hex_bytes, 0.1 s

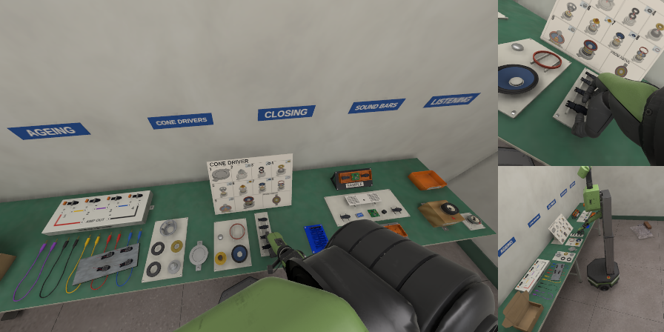R 93 846 206, -16 99 1, -19 -4 98, 15, tips 17 26 106, 18 68 108, 7 44 74, -10 40 66. Base. Camera 857, 0 77 64, 100 0 0

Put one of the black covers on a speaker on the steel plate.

7FF807801800800800D80800800800800800800800800800800800800800800800
